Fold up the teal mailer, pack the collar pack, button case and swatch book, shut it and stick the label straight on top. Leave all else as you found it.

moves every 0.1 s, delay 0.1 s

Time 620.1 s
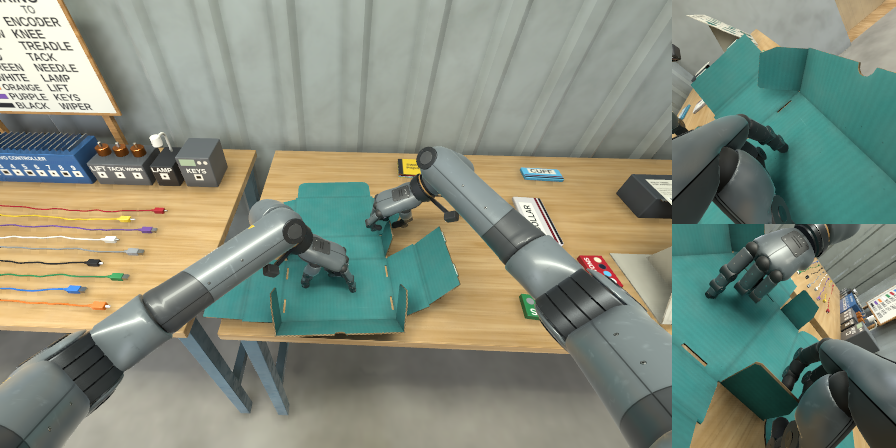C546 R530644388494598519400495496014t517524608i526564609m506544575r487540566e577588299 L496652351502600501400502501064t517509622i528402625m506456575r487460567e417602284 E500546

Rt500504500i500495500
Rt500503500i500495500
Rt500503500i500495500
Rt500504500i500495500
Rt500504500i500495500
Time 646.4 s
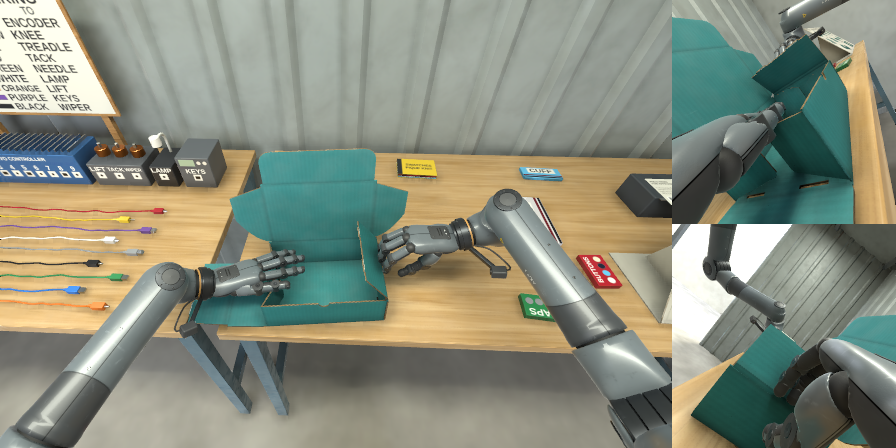C546 R529634349447585496415447495031t517522624i525568624m506570624r485573621e594605270 L463654344543589513423543453027t559397574i533360600m506348602r478358599e402612243 E500546

R489505500501500481500i501508501m500506501
R489512500501500481500
R489521500500500480500i501510501m500506502 L500509499
R491530500500500479500i501511502
R494537501500500479500i501511503m500507503
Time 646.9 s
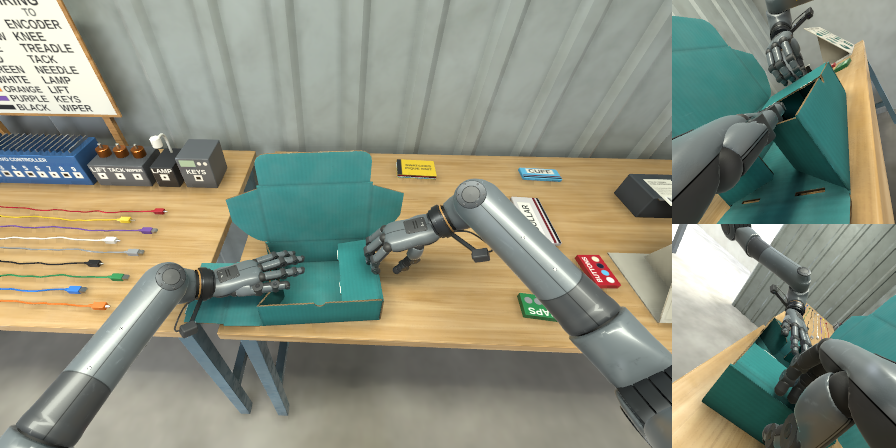C545 R525634350477597500403478494031t517521623i525567622m506570623r485573621e596600276 L463654344543590512423543453027t558397574i533360600m506348602r478358600e402612245 E500546

R497546501499500479500i501513504 Lt501501500r500503503
R501504506499500502500t500499500i501515505m500512505 L499504506499500500500t503501500r500503503 B500500500
Ri502518506 Lt505502500
R500507506i502517503m500511503 Lr499502502
R500507500m500505502 L501503498
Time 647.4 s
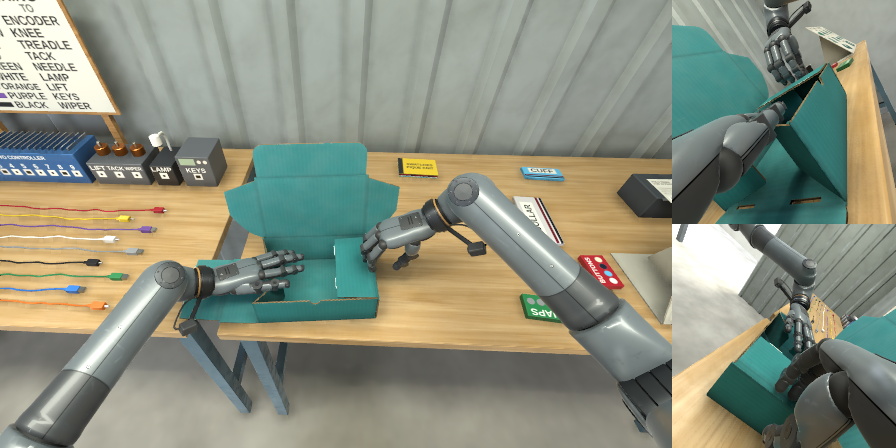C546 R524633349482598500402482494039t517521623i526576625m506577626r485573621e596598276 L463653344543590512423543452028t560398574i533360600m506348602r479361602e402612243 E500546

R499507499m500503501 Lr500502502
Ri500504500m500501500
Ri500498500m500502501
Ri500495500m500501501
Ri499493499
